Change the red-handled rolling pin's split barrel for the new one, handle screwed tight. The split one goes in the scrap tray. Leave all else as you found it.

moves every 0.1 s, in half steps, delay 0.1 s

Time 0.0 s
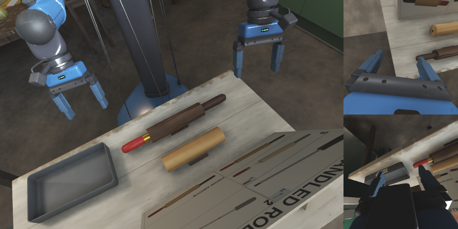C556 R424609329517590460598491520094e385571425 L543609350500591460401494488094e492571433

hold
B501500504
B502501515
B503501530
B505502544
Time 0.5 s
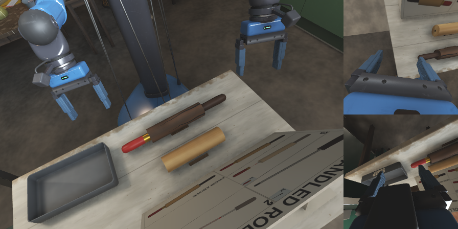C556 R430609328519590461596491525094e386571422 L548609354502592460402494483094e493571434

B507503555
B508503563
B508503569
B508503571
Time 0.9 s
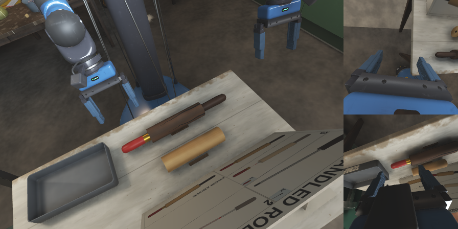C556 R455609325526590465590491542094e394571410 L566609373509592461407494465094e497571442

B508503570
B507503565
B506503557
B505502546
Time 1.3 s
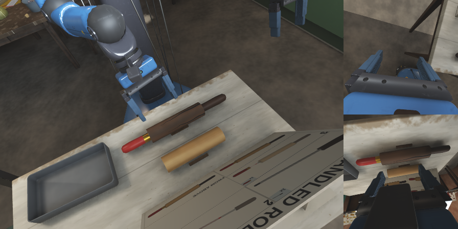C556 R481609328532590471580491559094e405571399 L580609398517592463416494447094e499571451

B504501533
B503501519
hold
hold
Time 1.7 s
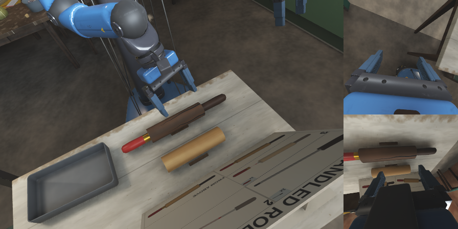C556 R490609330534590473576491565094e409571396 L584609406519591464419494441094e499571454

hold
hold
hold
hold
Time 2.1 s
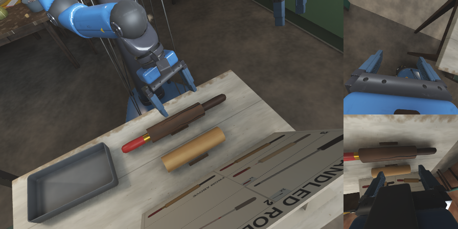C556 R489609330534590473576491564094e408571396 L584609406519592465419494441094e499571454

R500500500516542487500 L500500500509542484500
R500500500531584475500 L500500500517584467500
R500500500536596471500 L500500500521598461500
R500500500536598471500 L500498500521600461500
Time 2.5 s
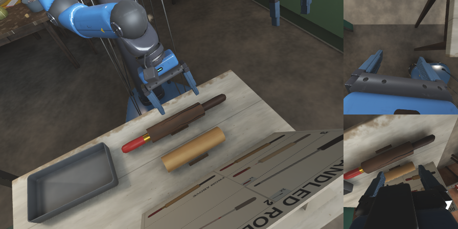C556 R489609330534590473594470517094e408571396 L584609406519592465402516488094e499571454

R500498500538598470500 L500498500521600461500
R500498500538598470500 L500500500519600462500
R500500500538598470500 L498500501519600462500
R500500500536598471500 L500500500521600461500
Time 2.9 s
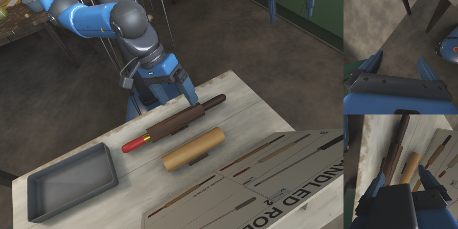C556 R489609330534590473568457441094e408571396 L584609406519591464431538561094e499571454

R498500501536598471500 L500500500521600461500
R500500500538598470500 L500498500521598461500
R500500500538598470500 L500498500519598462500
R500498500536598471500 L500500500519600462500
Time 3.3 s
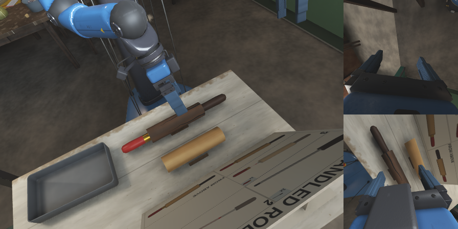C556 R489609330534590473498472404094e408571396 L584609406519592465504535593094e499571454

R500498500536598471500 L501500502521600461500
R500500500538598470500 L500500500521600460500
R500500500538598470500 L500500500521600460500
R500500500538596470500 L498500501521600461500
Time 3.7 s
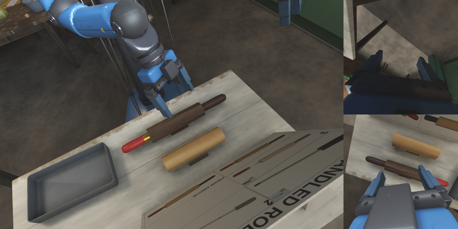C556 R489609330534590473429506430094e409571396 L584609406519591464576509564094e499571454

R500500500538598470500 L498498501521600461500
R500498500536598471500 L500498500521598461500
R500498500536598471500 L500500500521598461500
R499500503538598470500 L497500497518594465497
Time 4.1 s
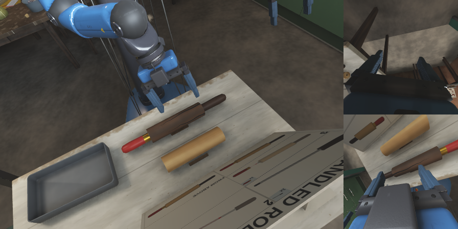C556 R489609330534590473406533492094e409571396 L584609406519592465598481503094e499571454

R498500501538598470500 L477504479510566483500
R497500499536590471496 L453508458504536505491
R486504491530558477500 L434510438500524517500
R470508484524522484490 L422510428498526522495
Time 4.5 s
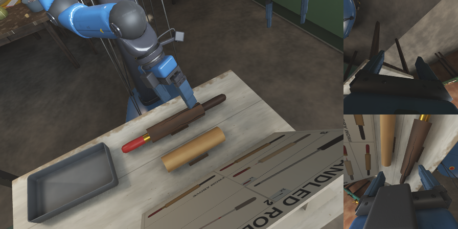C556 R488609329536590476436543564094e408571396 L575611397508593463587476458085e500571454

R456512477524506484500 L417512426498528522500
R448512473528504483487 L416510424496528523495
R446512472530506484500 L418510423494528524500
R446514472530506484494 L416510424494530524495
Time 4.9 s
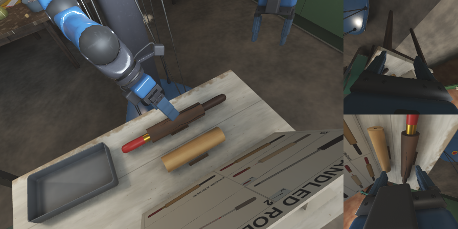C556 R477612324546588492444536575078e408571395 L557614381484591462579489440075e503571451

R446514472531504486500 L416508424492528523500
R445512470531504486494 L417508426490528523495
R445512470533504487500 L418508425491528525500
R446512472534504489494 L418508425490526523494
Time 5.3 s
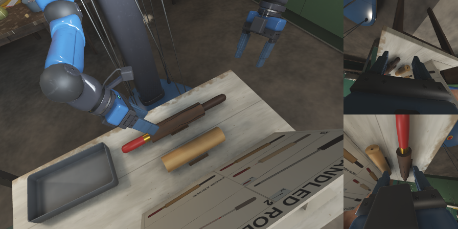C556 R465615317556582512450522584066e410570387 L538616364460584463565498424065e508570444

R444512473532504489500 L418508423488526524500
R444510473533502491496 L419506427488526524497
R454508475529502493500 L433504439488520520500
R465506482521502494500 L449504453491514514500
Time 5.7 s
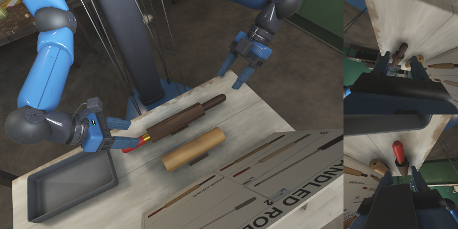C556 R454617311563572530453504588056e409568373 L521618348441573466550500413056e512568434

R479504491512500497500 L472500472493508509500
R492500497 L489498489
L497500499499500503500
hold
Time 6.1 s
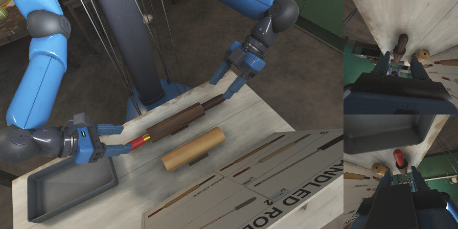C556 R451618310564569533453500588056e409567369 L517618345436569466547500411056e513567431

L502498499500500500500
R500500500
hold
hold
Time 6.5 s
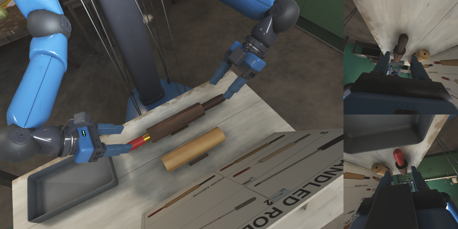C556 R451618310564570533453500588056e409567370 L518618344436569467546500411056e513567431

R506518504500500500496 L493518499500500500496
R511536506500500500494 L488536496500500500494
R511544506 L487544494
R505544502 L491544495
